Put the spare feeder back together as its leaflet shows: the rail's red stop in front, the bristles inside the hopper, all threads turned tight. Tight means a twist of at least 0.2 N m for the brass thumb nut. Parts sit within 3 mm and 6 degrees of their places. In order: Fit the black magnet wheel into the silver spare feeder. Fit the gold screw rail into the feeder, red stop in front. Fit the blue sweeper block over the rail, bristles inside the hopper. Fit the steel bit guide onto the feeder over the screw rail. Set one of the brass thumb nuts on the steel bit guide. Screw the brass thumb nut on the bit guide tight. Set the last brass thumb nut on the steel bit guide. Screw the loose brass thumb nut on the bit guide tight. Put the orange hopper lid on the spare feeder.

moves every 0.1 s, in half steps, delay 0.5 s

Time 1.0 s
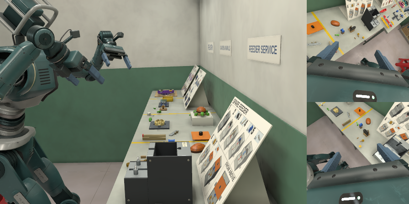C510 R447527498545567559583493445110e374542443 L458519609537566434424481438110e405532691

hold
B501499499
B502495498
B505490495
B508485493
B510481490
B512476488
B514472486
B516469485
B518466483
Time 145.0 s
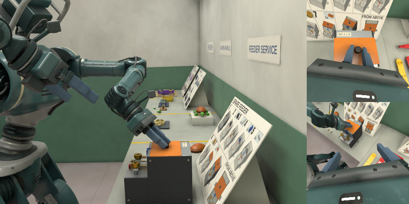C510 R460527415557567547569493428110e377543377 L509574472570568479471500404033e482520556

L490430505e500456508
L492412502e498446508
L494404502e496446508
L496398502e494448508
L496396502e492446504
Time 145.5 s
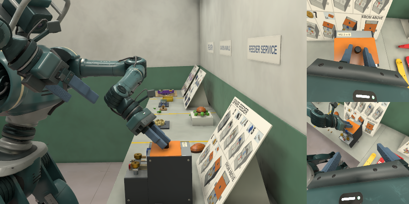C510 R460527415557568547569493428110e377543377 L509572472570569479471500404033e482519556

L496406502e490450503
L498426500502500500500
L498448500
L498474500
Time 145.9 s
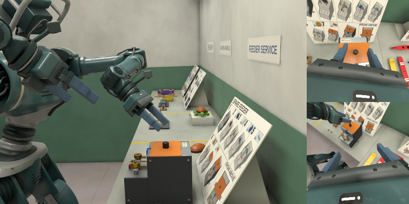C510 R460527415557568547569493428110e378543377 L507553473569569478471499404060e481507558

L500492500
hold
hold
hold
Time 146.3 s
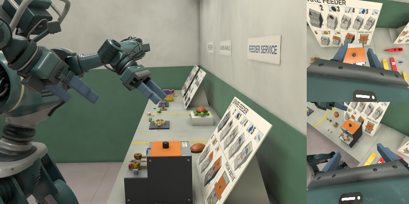C510 R460527415557568547569493428110e378543377 L506535473569569478470500405060e479499559

hold
hold
hold
hold
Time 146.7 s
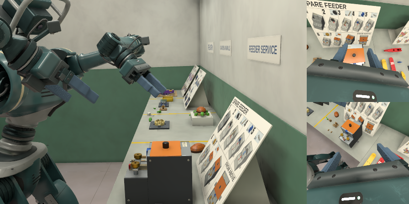C510 R460527415557568547569493428110e378543377 L506533473569569479470500405060e479498559

hold
hold
hold
hold
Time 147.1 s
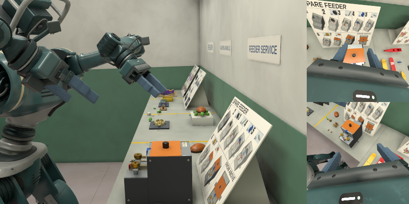C510 R460527415557568547569493428110e378543377 L506533473569569478470500405060e479498559

hold
hold
hold
hold
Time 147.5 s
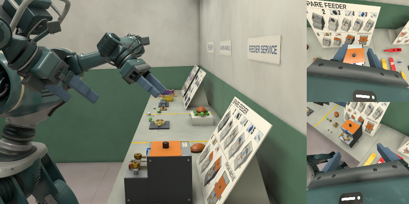C510 R460527415557568547569493428110e378543377 L506533473569569478470500405060e479498559

done
